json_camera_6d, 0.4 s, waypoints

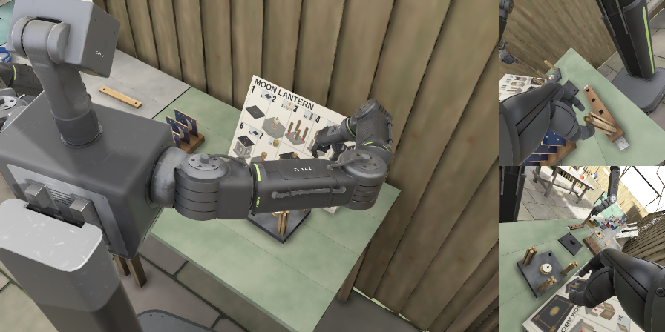R 208 -23 1286, -1 64 76, -95 -25 20, 18, tips 12 17 105, 13 61 105, 5 36 62, -8 33 55, -18 33 50. L -457 -58 1459, -1 64 77, -81 -45 37, 18, tips 13 -18 104, 13 -61 105, 6 -37 62, -9 -34 55, -18 -33 50. Base. Camera 2020, 1 -65 -76
{"right": {"position": [0.208, -0.023, 1.286], "rotation": [-0.323, 0.721, -0.613, -0.946, -0.253, 0.201], "gripper": 0.018, "thumb": [0.012, 0.017, 0.105], "index": [0.013, 0.061, 0.105], "middle": [0.005, 0.036, 0.062], "ring": [-0.008, 0.033, 0.055], "little": [-0.018, 0.033, 0.050]}, "left": {"position": [-0.457, -0.058, 1.459], "rotation": [-0.580, 0.622, -0.526, -0.814, -0.448, 0.369], "gripper": 0.018, "thumb": [0.013, -0.018, 0.104], "index": [0.013, -0.061, 0.105], "middle": [0.006, -0.037, 0.062], "ring": [-0.009, -0.034, 0.055], "little": [-0.018, -0.033, 0.050]}, "base": [0.000, 0.000, 0.000]}

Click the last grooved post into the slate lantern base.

{"right": {"position": [0.208, -0.023, 1.287], "rotation": [-0.323, 0.721, -0.613, -0.946, -0.253, 0.201], "gripper": 0.018, "thumb": [0.013, 0.017, 0.105], "index": [0.013, 0.061, 0.105], "middle": [0.005, 0.036, 0.062], "ring": [-0.008, 0.033, 0.055], "little": [-0.018, 0.033, 0.050]}, "left": {"position": [-0.457, -0.043, 1.477], "rotation": [-0.585, 0.617, -0.527, -0.811, -0.449, 0.375], "gripper": 0.018, "thumb": [0.013, -0.018, 0.104], "index": [0.012, -0.061, 0.105], "middle": [0.006, -0.037, 0.062], "ring": [-0.009, -0.034, 0.055], "little": [-0.018, -0.033, 0.050]}, "base": [0.000, 0.000, 0.000]}
